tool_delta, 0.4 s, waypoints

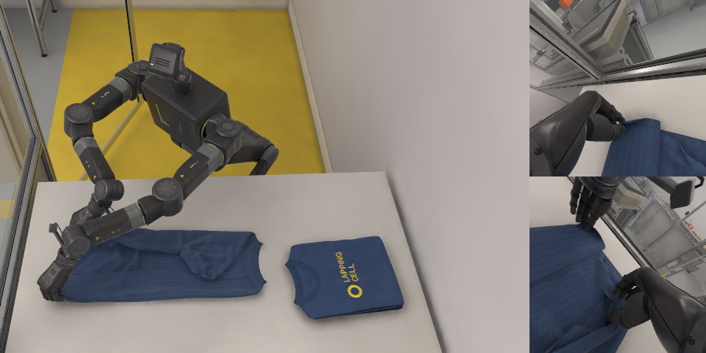R -470 1629 1077, 1 100 0, -90 1 -44, 27, tips 15 26 124, 21 68 125, 4 68 125, -13 68 122, -28 69 109. L -529 1626 877, 0 100 -1, 69 0 72, 0, tips 14 -39 126, 21 -54 127, 1 -53 127, -13 -47 122, -28 -49 109. Base. Camera 2465, 6 76 65, 100 -8 0

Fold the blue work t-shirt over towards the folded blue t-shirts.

R500500505500500504499t500500500i500500500m500500500r501500500l500500500 L500500500500500500500t505462480i498523490m504513493r500500500l500499500 B500500500
